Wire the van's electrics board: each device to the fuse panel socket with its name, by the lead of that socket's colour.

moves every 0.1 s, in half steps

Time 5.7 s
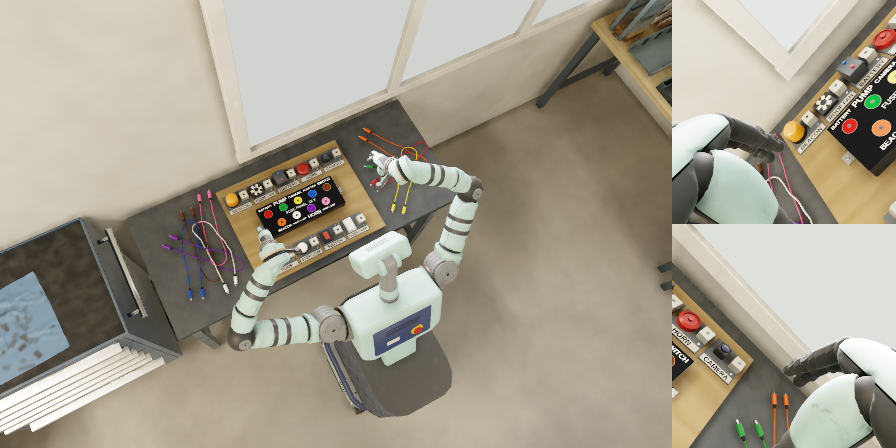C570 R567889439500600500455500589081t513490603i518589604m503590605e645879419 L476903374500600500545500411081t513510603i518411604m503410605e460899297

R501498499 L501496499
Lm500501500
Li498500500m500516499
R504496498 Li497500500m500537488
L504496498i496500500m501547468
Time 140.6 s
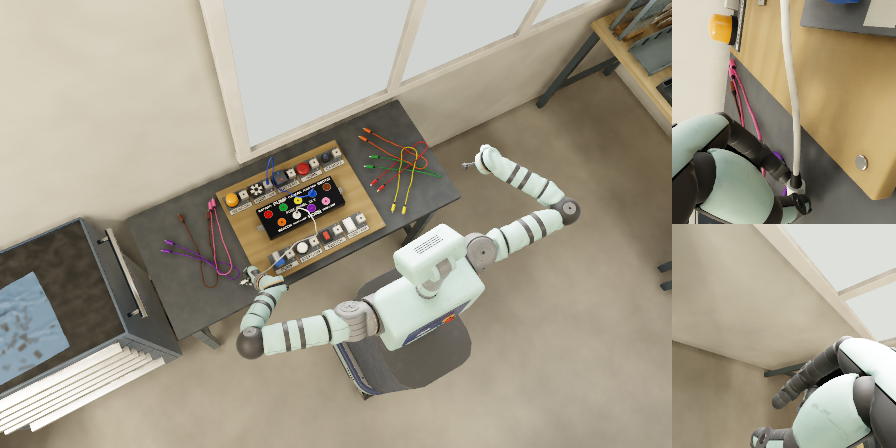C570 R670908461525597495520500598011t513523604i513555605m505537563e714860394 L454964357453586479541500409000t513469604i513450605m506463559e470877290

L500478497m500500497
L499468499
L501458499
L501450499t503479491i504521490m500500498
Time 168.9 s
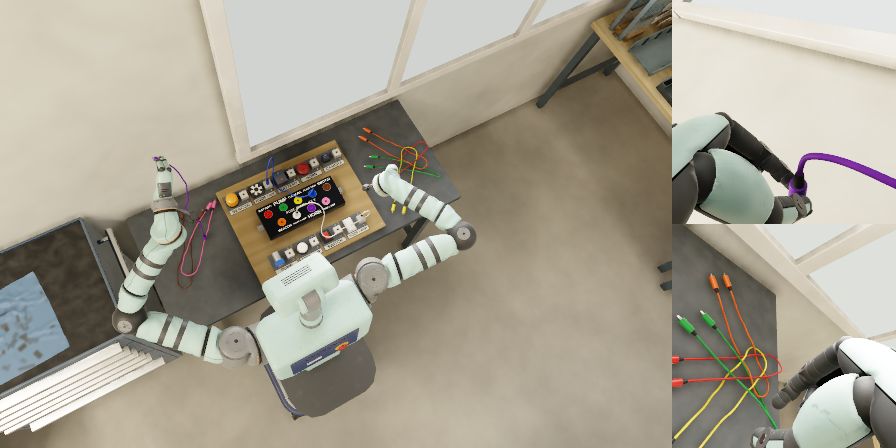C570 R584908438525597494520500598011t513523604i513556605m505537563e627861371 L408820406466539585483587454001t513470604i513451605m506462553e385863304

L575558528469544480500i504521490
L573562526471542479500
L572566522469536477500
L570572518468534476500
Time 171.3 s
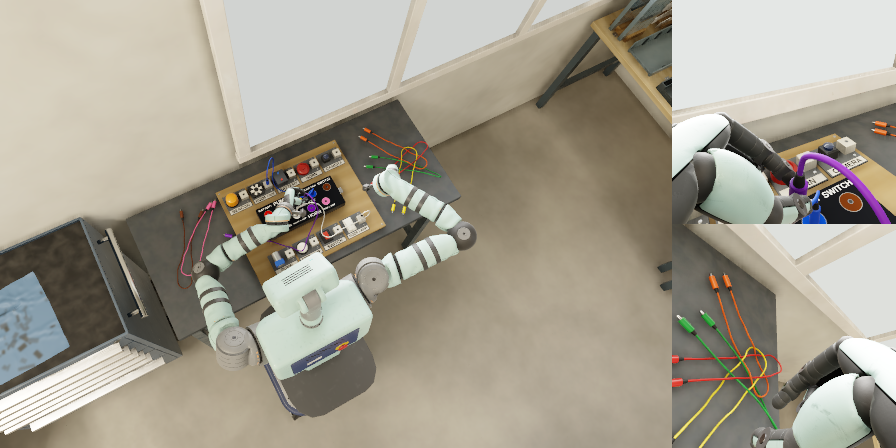C570 R584908438525597495520500598011t513523604i513556605m505537563e627861371 L507925427565570530537505407001t513470604i514451606m506462553e426909349

L543568504490482491500i502522490e558546504
L526556502493488496500e540534498
L510538501497492497500t503482492i504519492e522522496
L503522497t501489496i501514495
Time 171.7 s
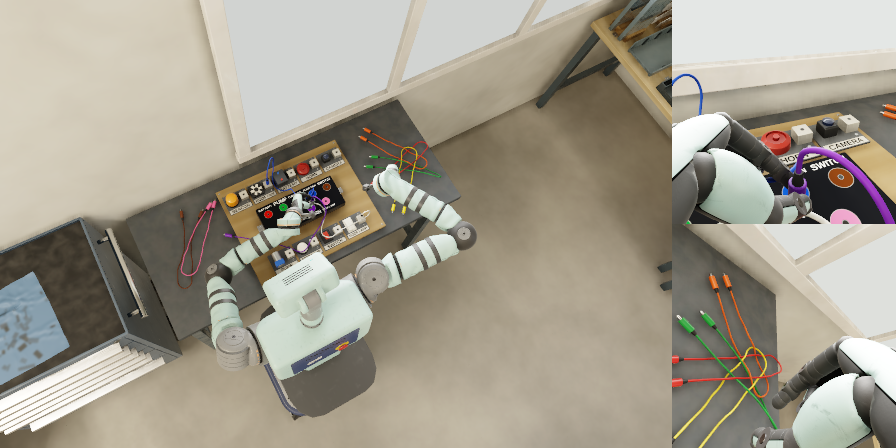C570 R584908438525597495520500598011t513523604i513556605m505537563e627861371 L512937428565569532545499411001t513470604i513450605m506462553e435917349

L498510496t500491497i502512496
hold
hold
Lt501490497
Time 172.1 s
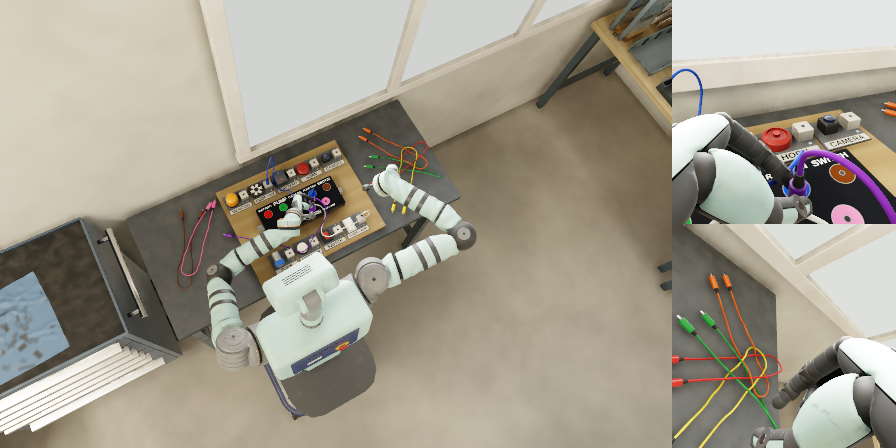C570 R584908438525597495520500598011t513523604i513555605m505537563e627861371 L512938428565569532545499411002t513471604i513451606m506462553e435918348

L500496497
hold
hold
L498496496
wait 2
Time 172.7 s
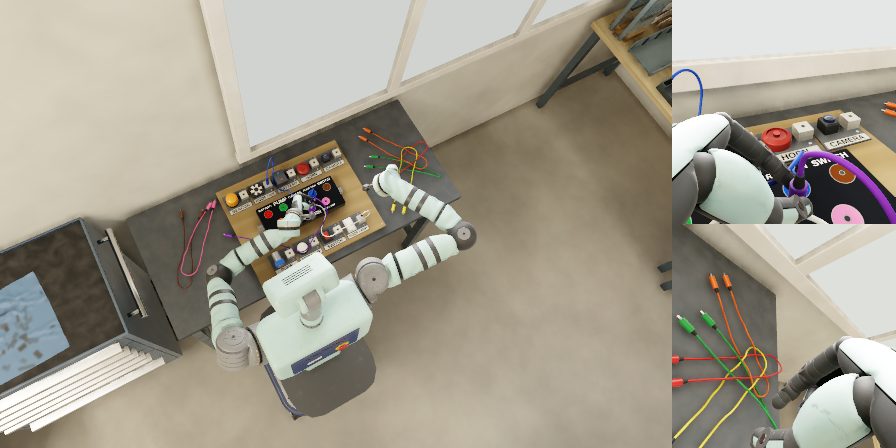C570 R584908438525597495520500598011t513523604i513556605m505537563e627861371 L512938428565569532545499411002t512471604i513451605m506462553e435918348

L497510497
L497522497
L497532497499500499500
L498536496
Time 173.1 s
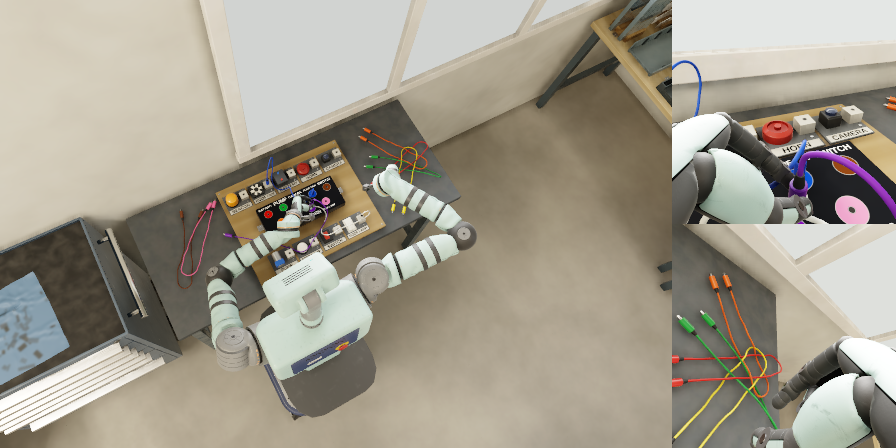C570 R584908438525597495520500598011t513523604i513556605m505537563e627861371 L512943428565569532545498411002t512471604i513451605m506462553e435921347

L498528496
L497518497
L499510499
L500508497
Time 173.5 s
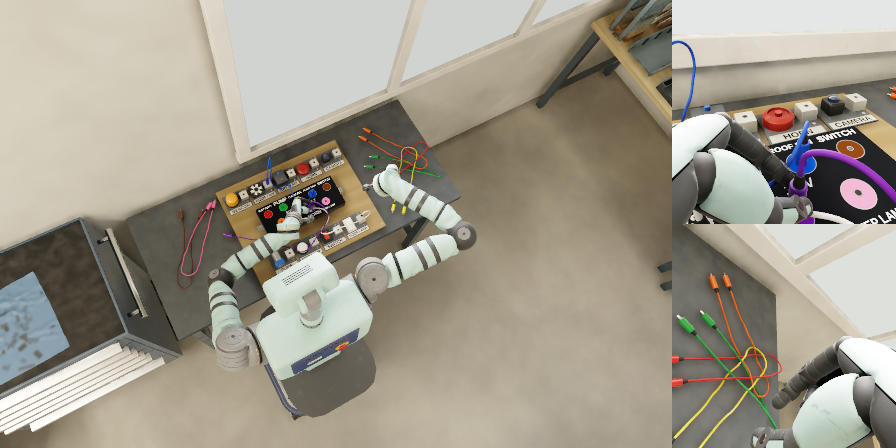C570 R584908438525597495520500598011t513523604i513555605m505537563e627861371 L512948428565569531545498411002t512471604i513451605m506462553e436923345

L500508497
L497506497
L497504497t501487496i502513495
Lt502485495i503516494
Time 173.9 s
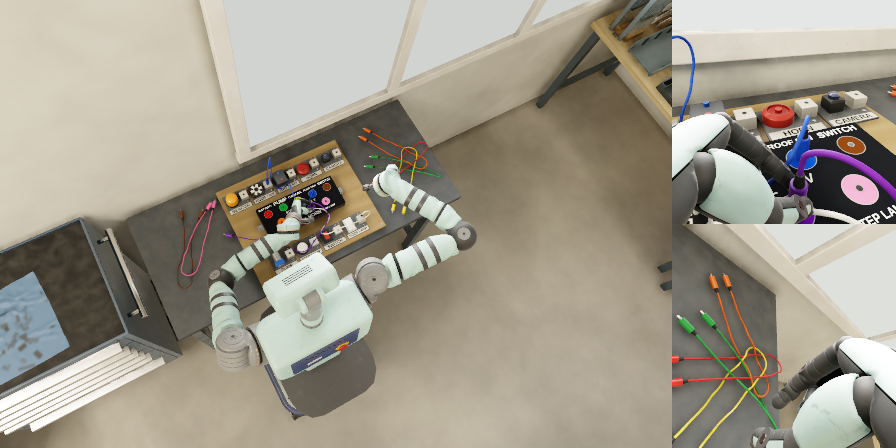C570 R584908438525597495520500598011t513523604i513556605m505537563e627861371 L512949428566569531545498411002t513471604i513451605m506462553e436924345

Lt501483494i503518493
Lt502481492i504520491
Lt502477490i504522489
L499502499
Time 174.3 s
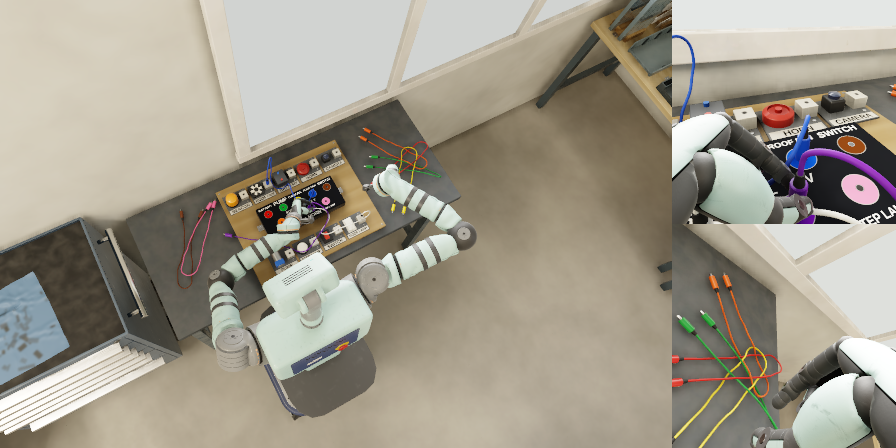C570 R584908438525597495520500598011t513523604i513555605m505537563e627861371 L512949428566569531545498411001t513471604i513451605m506462553e436924345

L499506499t502478491
L497508497
L497510497e499498501
L497512497
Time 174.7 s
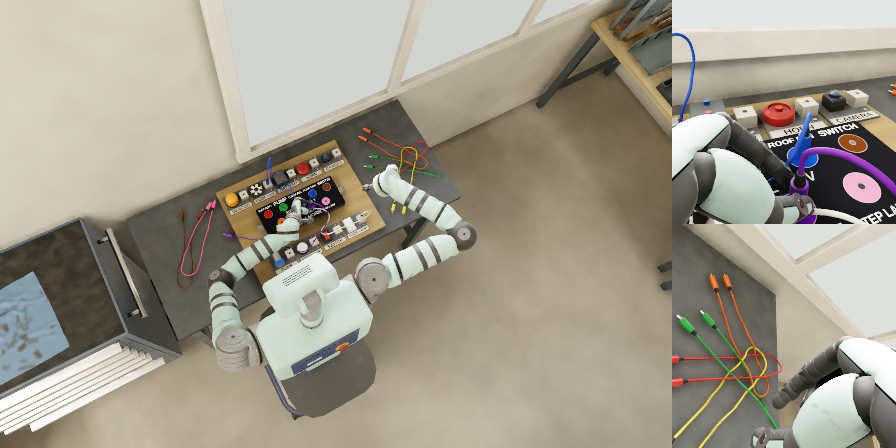C570 R584908438525597495520500598011t513523604i513556605m505537563e627861371 L511950428566568532545498411001t514471604i514452605m506462553e436923345

L497514497
L500516497
L500512497
L498512496
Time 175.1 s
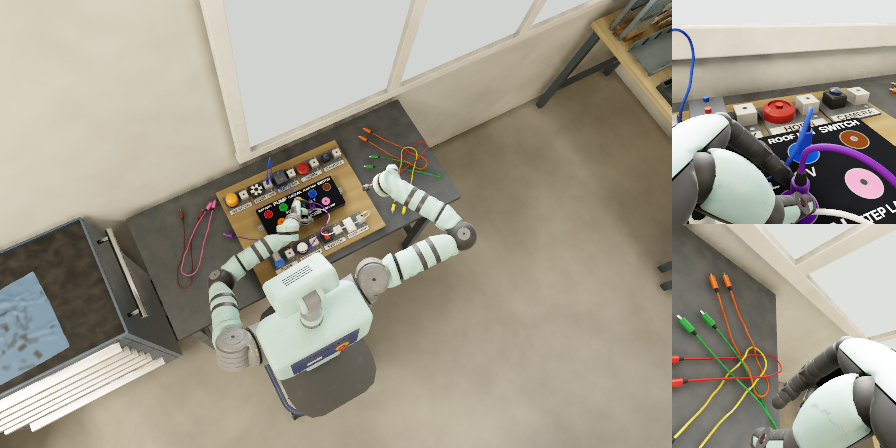C570 R584908438525597495520500598011t513523604i513555605m505537563e627861371 L511952428566568532545498411001t515471604i514452605m506462553e436924345

hold
hold
L499514499
hold
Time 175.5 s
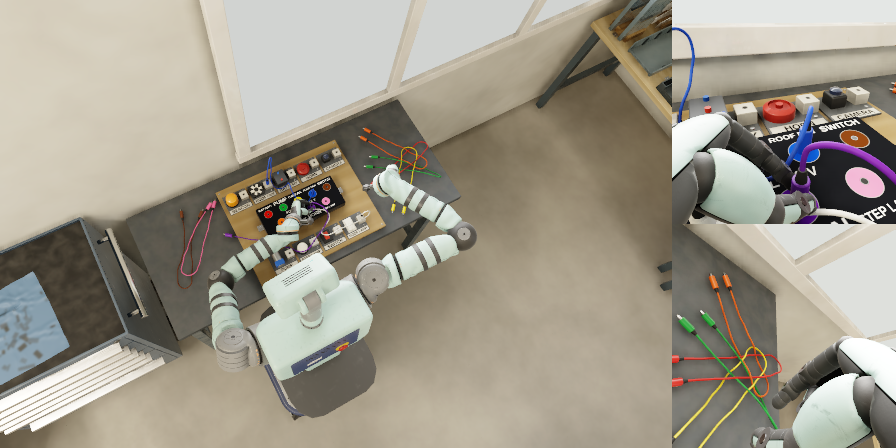C570 R584908438525597495520500598011t513523604i513555605m505537563e627861371 L511952428566568532545499411001t516471604i514452605m506462553e436924345

L498516496
hold
hold
hold
L501504499
